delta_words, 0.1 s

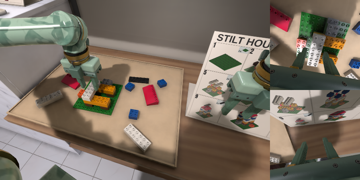R 281 310 196, 0 100 -1, 97 0 -24, 43. L -171 355 341, 0 100 0, 97 0 -23, 43. Base. Head 27 48. Camera 441, 0 74 67, 100 0 0

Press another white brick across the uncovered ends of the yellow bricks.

R right 0 L left 22 up 18 near 2 cw 5 B500500500 E500500
